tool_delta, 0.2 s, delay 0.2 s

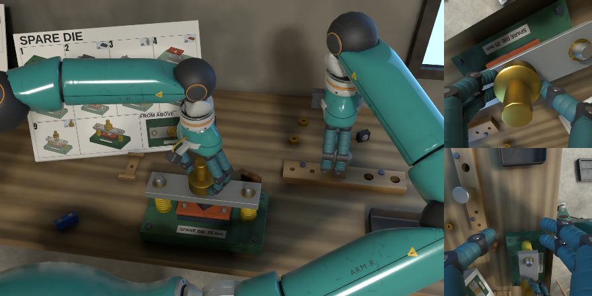R 178 624 615, 1 100 0, -18 0 -98, 55, tips 0 -37 145, 12 35 146, -12 35 146. L -60 708 636, 0 100 0, -79 0 62, 47, tips 0 33 145, 12 -32 146, -12 -31 146. Base. Camera 844, -2 70 71, 100 3 0

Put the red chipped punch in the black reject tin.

R500500499500500500501t500500500i500500500m500500500 L502497493500500471485t500475492i500518495m500517496 B500500500
